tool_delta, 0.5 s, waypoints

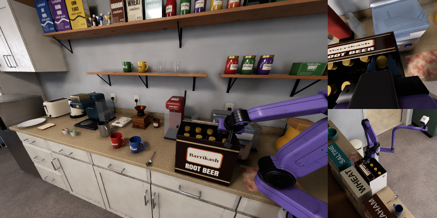R 317 313 495, 23 69 69, 95 1 -32, 30. Camera 566, 0 36 93, 100 0 0

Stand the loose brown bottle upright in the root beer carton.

R495501528498483502470
